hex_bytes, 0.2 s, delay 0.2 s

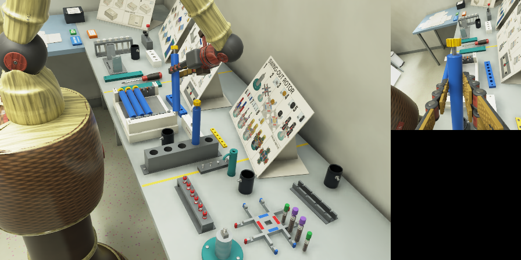R -46 581 1150, -55 57 61, 83 26 50, 26. Base. Camera 886, 2 59 81, 100 -3 0

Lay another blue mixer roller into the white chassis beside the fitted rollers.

92E88FA469245AD8CCDF6800800800
